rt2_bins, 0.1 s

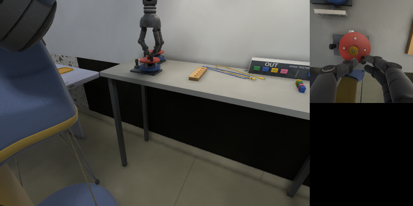R 640 -3 976, -1 1 -100, 25 -97 -1, 17, tips 0 -20 176, 15 19 178, -15 19 178. Base. Camera 29 -637 1152, 62 62 -48, 70 -71 -2

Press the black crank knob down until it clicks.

0 128 128 127 128 128 128 217 128 129 128 128 127 128 128 127 128 128 128 128
